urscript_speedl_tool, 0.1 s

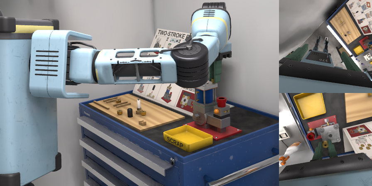R 222 384 1384, 0 100 0, -53 0 85, 18. L -305 80 1587, 0 100 0, 93 0 -38, 110. Base. Camera 558, -2 29 96, 100 6 0

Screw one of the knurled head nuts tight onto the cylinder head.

speedl(in_tool([0.000, -0.001, 0.000, -0.05, 0.04, 2.09]), a=5) # right
rq_move(234) # right
speedl(in_tool([0.000, 0.000, 0.000, 0.00, 0.00, 0.00]), a=5) # left
rq_move(0) # left
set_base([0.000, 0.000, 0.00])
